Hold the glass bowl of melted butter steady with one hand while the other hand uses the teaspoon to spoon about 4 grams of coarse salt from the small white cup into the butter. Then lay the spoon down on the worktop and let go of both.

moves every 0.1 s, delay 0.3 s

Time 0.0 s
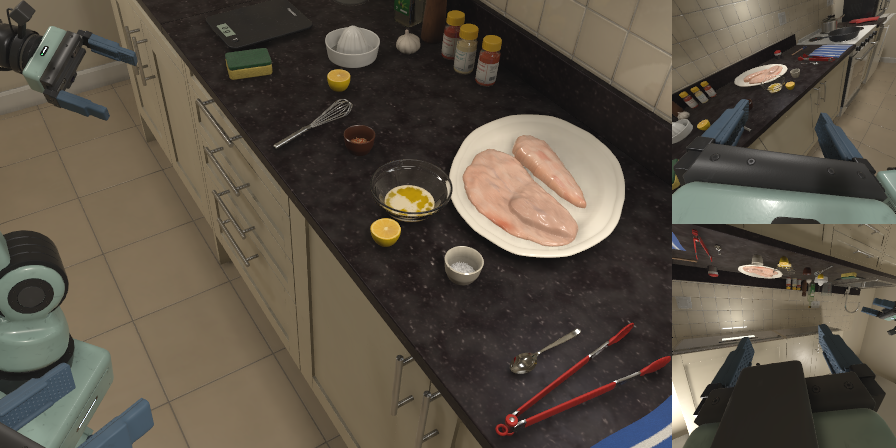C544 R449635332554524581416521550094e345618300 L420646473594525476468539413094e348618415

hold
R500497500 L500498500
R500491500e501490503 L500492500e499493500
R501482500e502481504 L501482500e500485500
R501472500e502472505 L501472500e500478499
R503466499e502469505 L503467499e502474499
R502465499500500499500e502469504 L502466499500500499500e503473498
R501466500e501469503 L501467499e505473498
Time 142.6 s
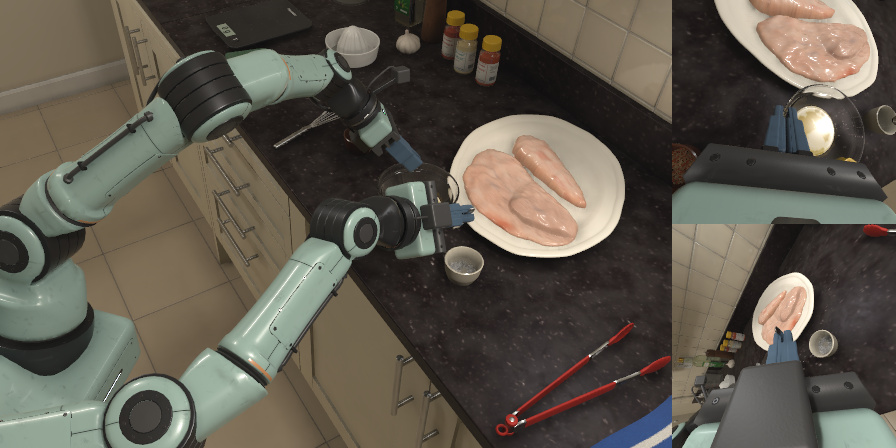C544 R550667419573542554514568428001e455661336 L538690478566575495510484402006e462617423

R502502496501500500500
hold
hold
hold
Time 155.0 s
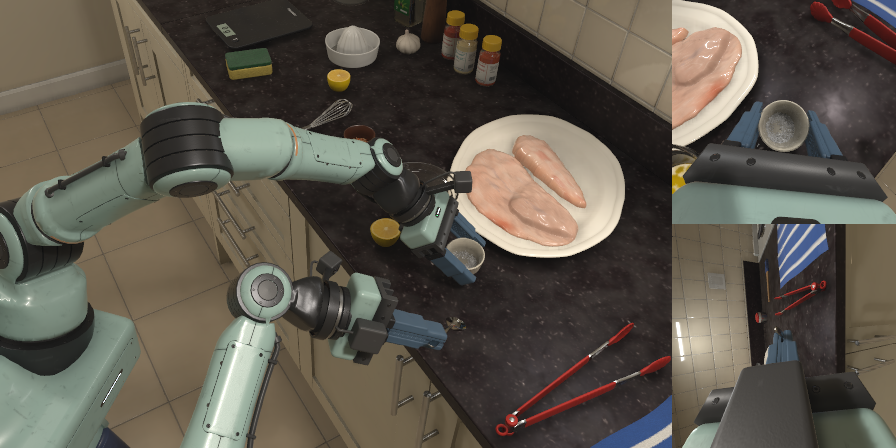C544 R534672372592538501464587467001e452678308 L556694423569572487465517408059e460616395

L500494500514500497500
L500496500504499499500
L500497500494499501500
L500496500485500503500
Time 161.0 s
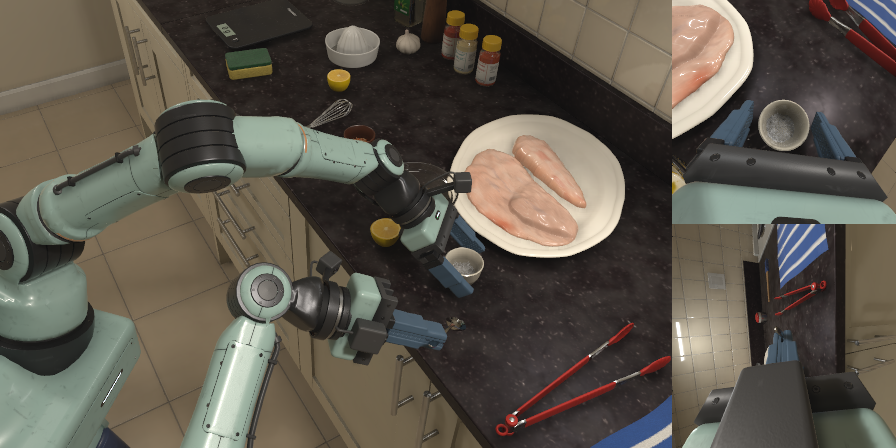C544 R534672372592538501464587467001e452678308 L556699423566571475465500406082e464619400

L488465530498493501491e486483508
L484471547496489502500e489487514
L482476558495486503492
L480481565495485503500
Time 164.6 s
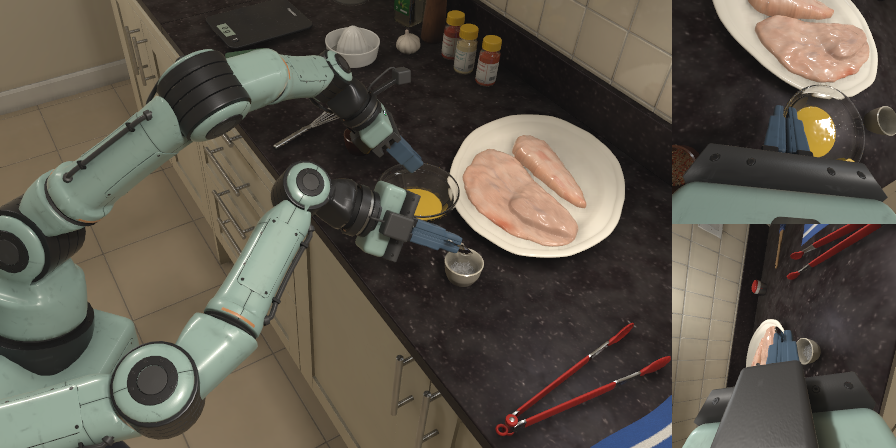C544 R544671411591542499465574442001e453663349 L538690478567574495510484402006e462617423

hold
hold
hold
R500504500499500500500
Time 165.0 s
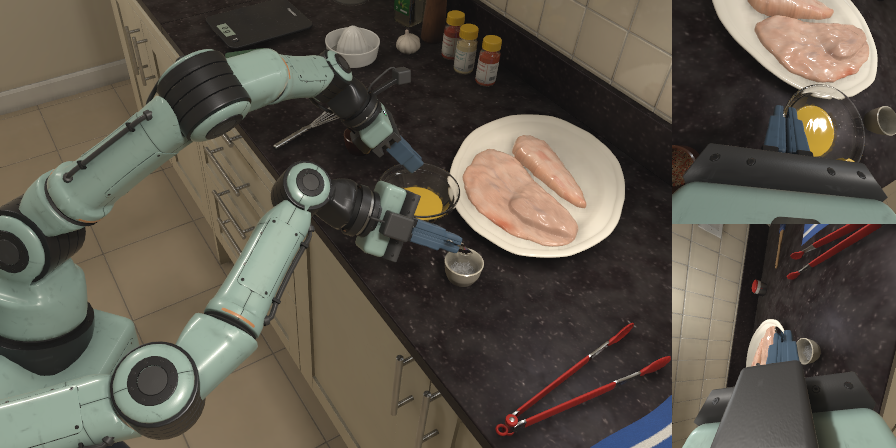C544 R544671411591542499465574442001e453663349 L538690478567574495510484402006e462617423

R500509501498500501500 L500500500
R501518501497500501500
R501525502496500502500
R501527502496500502500
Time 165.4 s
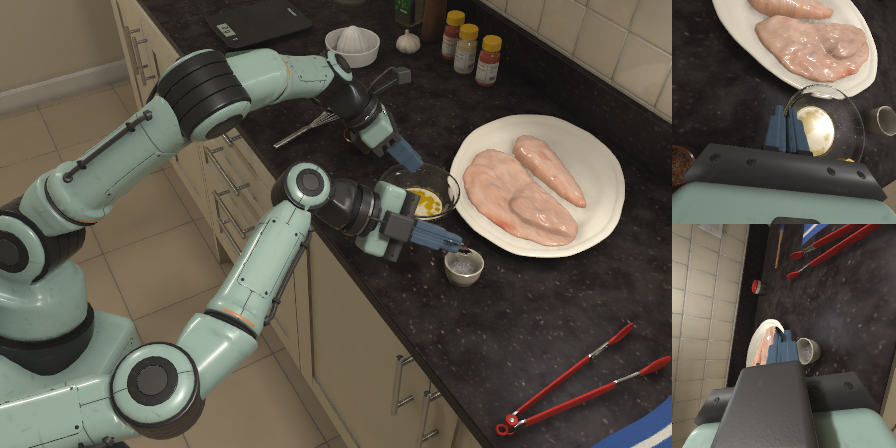C544 R544671411591542499465574442001e453663349 L538690478567574495510484402006e462617423

R501525501
R500520500501500500500
R499517499505500497500
R499515497511499494500
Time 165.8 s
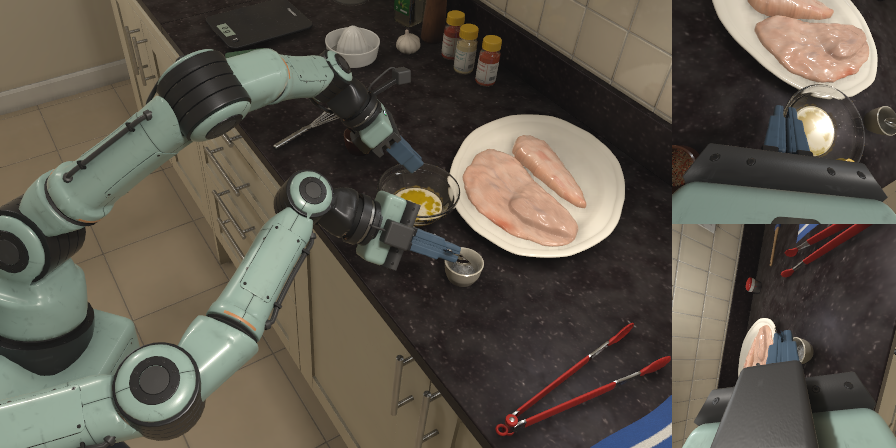C544 R544677411590544497464571439001e453666350 L538690478567574495510484402006e462617423

R498515497515500491500e503529476
R499514498518500489500
R499514501518500489500
R501510501514499492500
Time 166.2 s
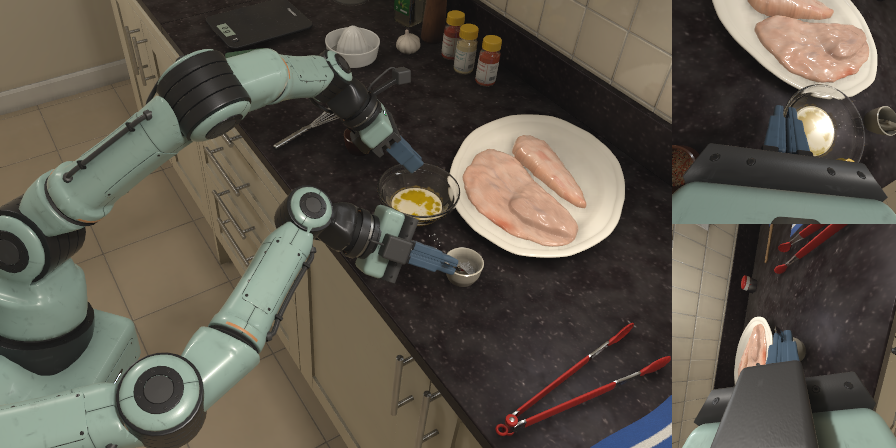C544 R544683411591542499465574442001e453670348 L538690478567574495510484402006e462617423

R501505501509499495500
R500501500508500496500e500504493
R500498500509500495500
R499496499512500493500e501503489
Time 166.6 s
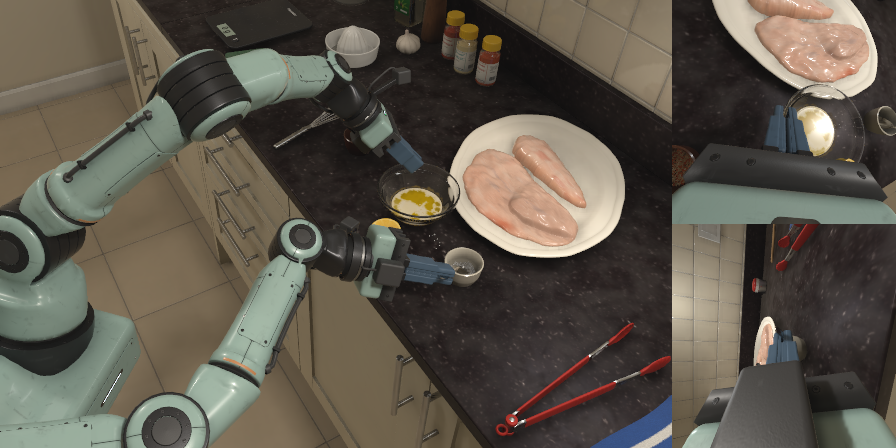C544 R544687411595530506475587457001e454679342 L538690478567574495510484402006e462617423

R498494497514500492500
R497490494515500491500e501505483
R496487492515500491500e502501482
R495486492512500493500e502498484
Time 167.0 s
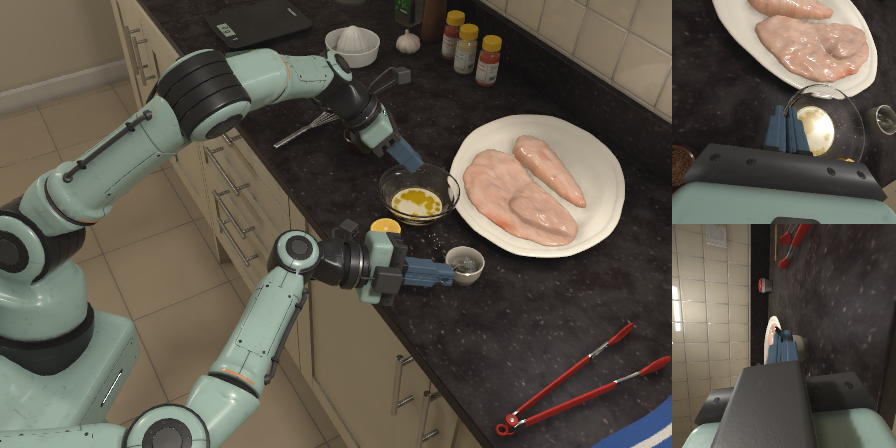C544 R544687411597524509480592466001e454681339 L538690478567574495510484402006e462617423

R495488493508500495500
R497492495
hold
hold
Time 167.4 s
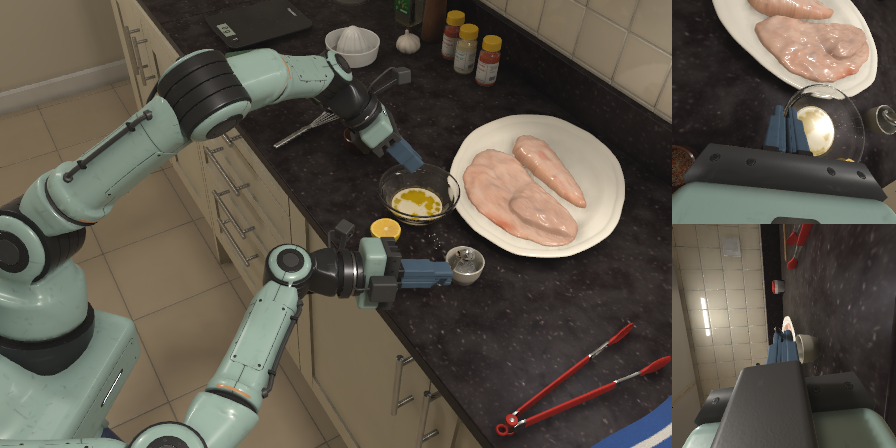C544 R543684409598513512489597480001e454681334 L538690478567574495510484402006e462617423

hold
hold
hold
hold
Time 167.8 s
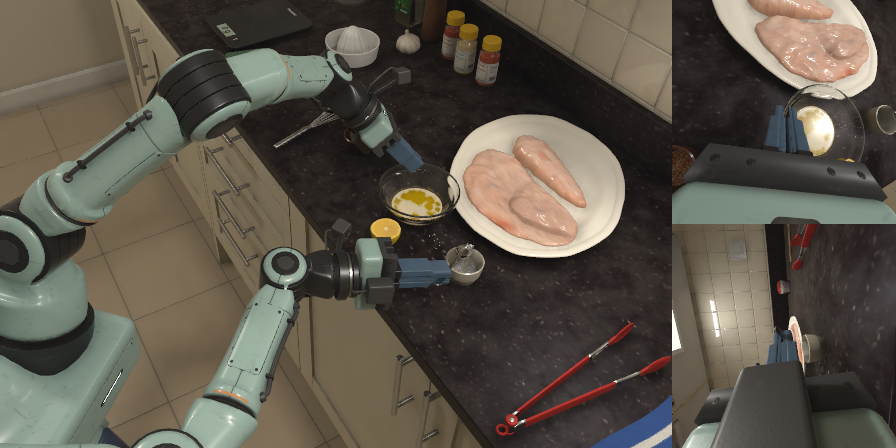C544 R542682408599511512491598484001e454681332 L538690478567574495510484402006e462617423

R497498505
R493496512500501500500
R487493523
R482490531500502500500
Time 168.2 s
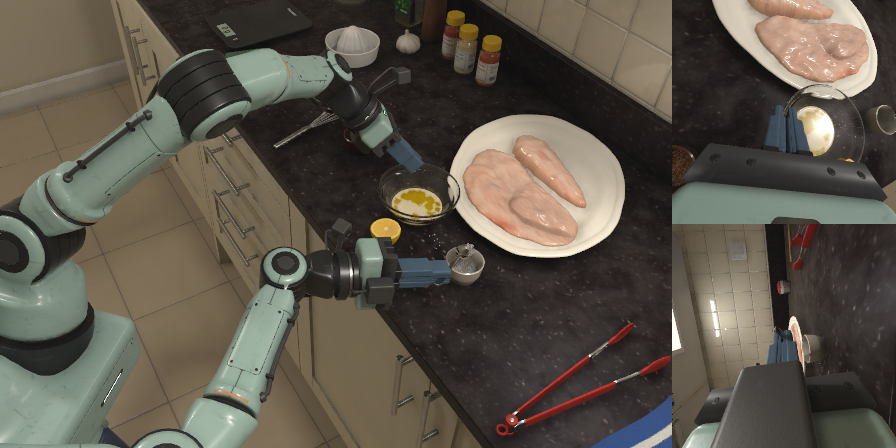C544 R542682408599511512491598484001e454681332 L538690478567574495510484402006e462617423

R480488537499502500500
R478488540497503501500
R479489541493502502500
R480490541489501503500
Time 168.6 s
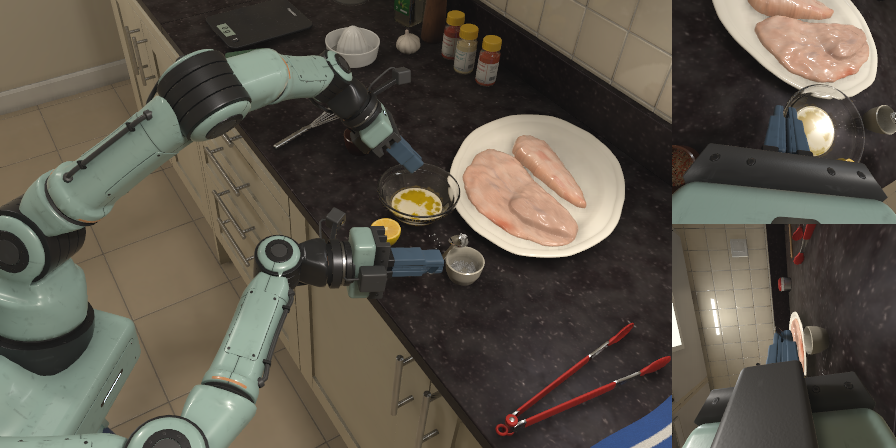C544 R539680413599511511491598484001e454680337 L538690478567574495510484402006e462617423

R483490540486499503500
R485491537484498503500e488483538
R489492532482496502500e490486530
R493493525481494502500e492487520
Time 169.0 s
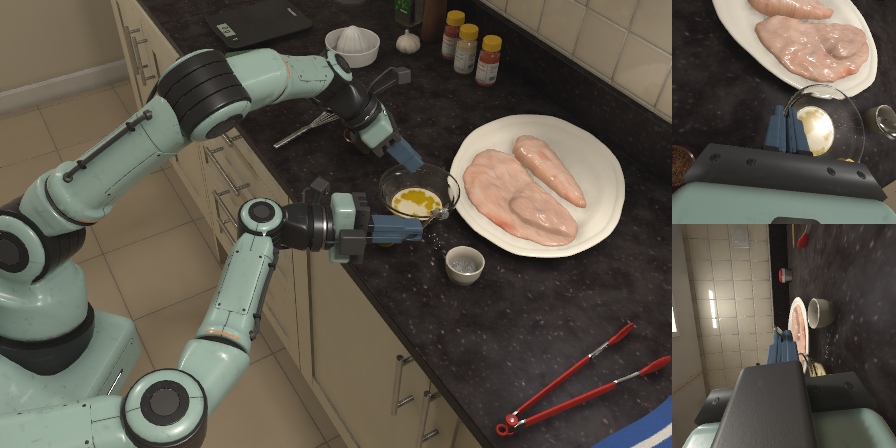C544 R533676426599513508489597478001e452675350 L538690478567574495510484402006e462617423

R498493519480491501500
R502494514480489500500
R504494512480488500500
R504494511480488500500
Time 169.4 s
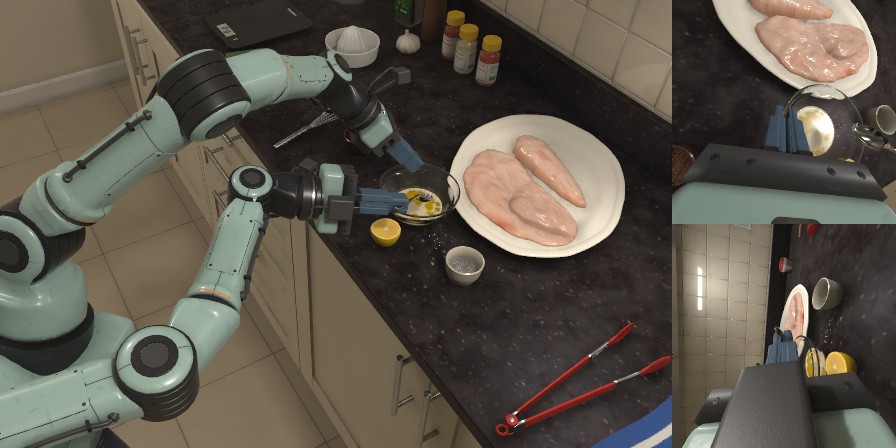C544 R529674437598517508487591460001e449670360 L538690478567574495510484402006e462617423

R504494512480488500500
R504495513479487499500
R503496514479487499500
R503496514479487499500
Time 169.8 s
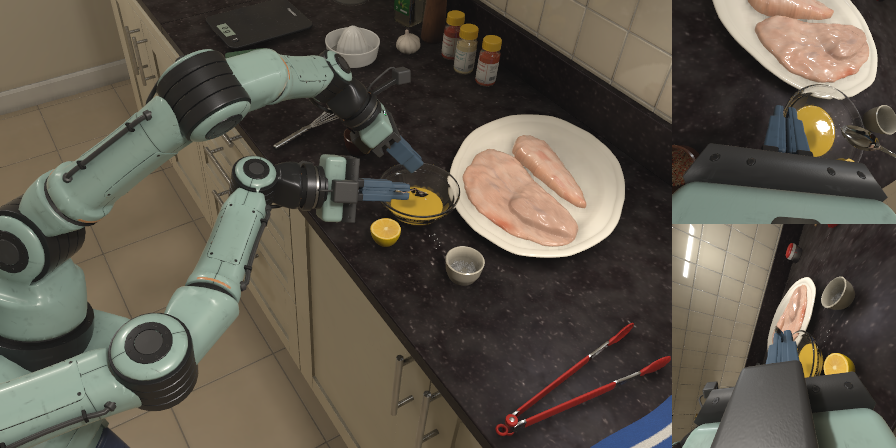C544 R530672441597520516493580440001e449666361 L538690478567574495510484402006e462617423

R502497515480488500500
R503497515481489500500
R503498513483490501500
R504497509486491501500
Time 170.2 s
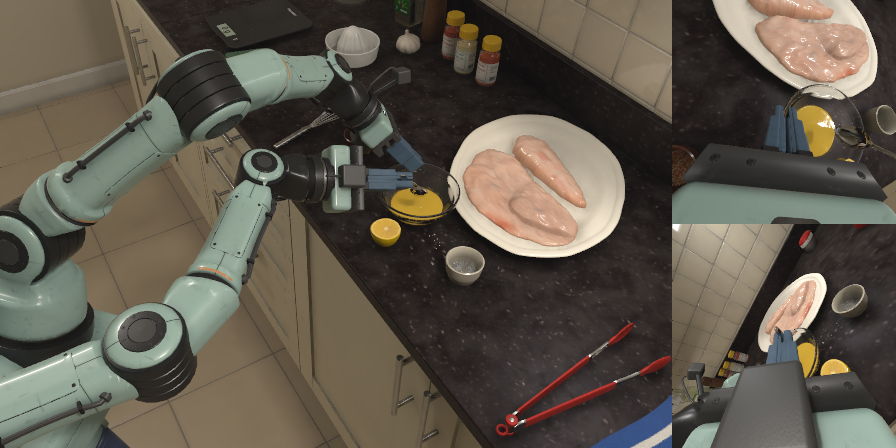C544 R531671445594524524503564423001e449661361 L538690478567574495510484402006e462617423

R505493503491492503500
R508489495496493504500
R513483482502493507500e509493479
R519479468507494509500e515495464
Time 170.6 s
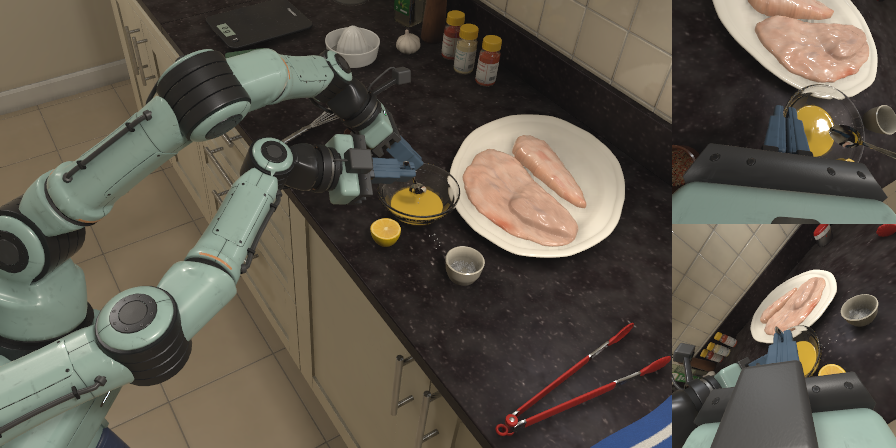C544 R532670449591530529512548413001e447658364 L538690478567574495510484402006e462617423

R526482454511493510500e519499451
R530489446513493511500e518503445
R533500441514493511500e516509444
R533508440514493512500e512514448
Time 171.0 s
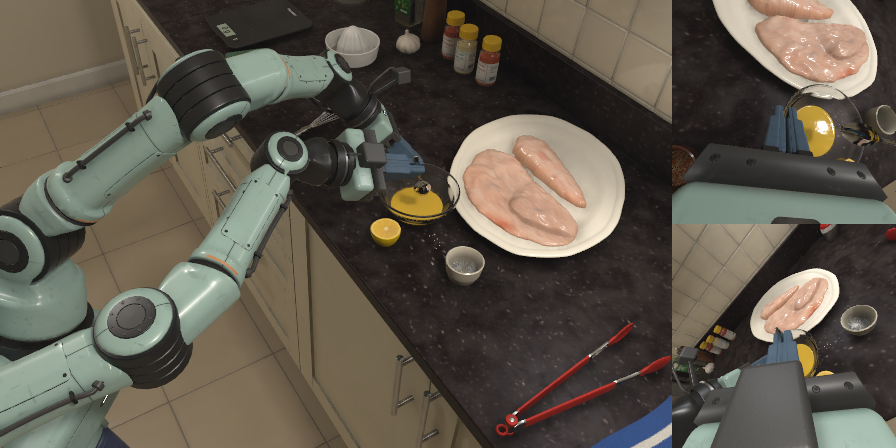C544 R535666445586536535515548414001e449655360 L538690478567574495510484402006e462617423

R533515442513493512500
R532520444513493511500
R527519453511494509500
R520516465509496506500
